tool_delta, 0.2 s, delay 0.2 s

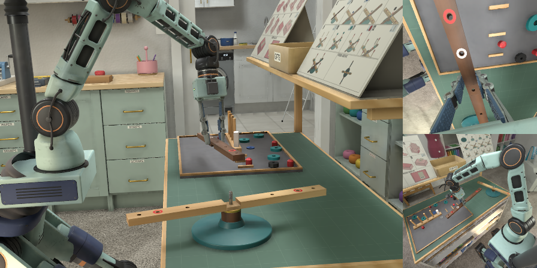R 27 342 1440, 6 97 -25, 98 -1 21, 31. Base. Camera 1204, -1 22 97, 100 4 0

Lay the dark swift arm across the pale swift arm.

R400484510500498497487 B500500500
